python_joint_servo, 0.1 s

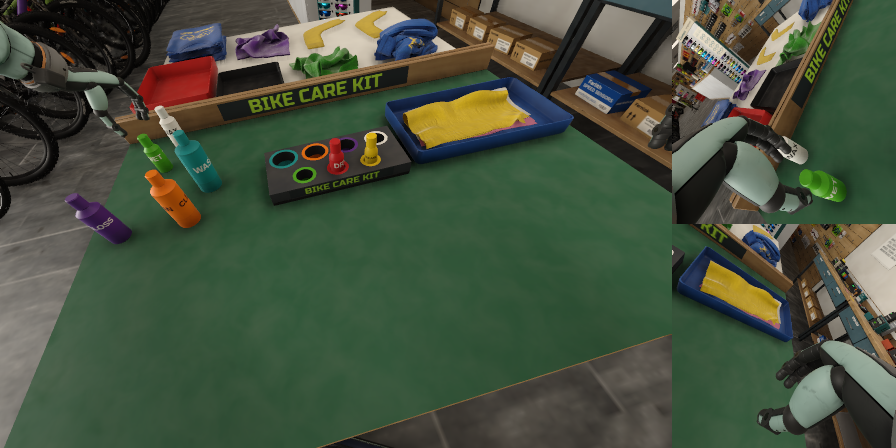R joints 134 92 -88 120 -124 93 -142, 556 -254 162, 0 0 -100, 99 -12 0, 36, tips 13 15 105, 18 64 106, 3 64 105. L joints 81 97 -47 74 120 -76 20, 629 522 114, 0 0 -100, -100 3 0, 43, tips 12 -12 105, 18 -67 105, 3 -67 105. Torso joints 80. Base. Camera 273 22 356, 58 20 -79, 21 -97 -9
right.servo_j([2.338, 1.600, -1.543, 2.086, -2.158, 1.616, -2.482])
right.gripper.move(0.036)
right.move_thumb(0.013, 0.015, 0.105)
right.move_index(0.018, 0.064, 0.106)
right.move_middle(0.003, 0.064, 0.105)
left.servo_j([1.416, 1.695, -0.828, 1.291, 2.088, -1.321, 0.354])
left.gripper.move(0.043)
left.move_thumb(0.012, -0.012, 0.105)
left.move_index(0.018, -0.067, 0.105)
left.move_middle(0.003, -0.067, 0.105)
torso.move(0.080)
base.move(0.000, 0.000, 0.000)

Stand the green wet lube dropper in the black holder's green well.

right.gripper.move(0.037)
right.move_index(0.018, 0.063, 0.106)
right.move_middle(0.003, 0.063, 0.105)
left.servo_j([1.409, 1.695, -0.830, 1.290, 2.086, -1.312, 0.355])
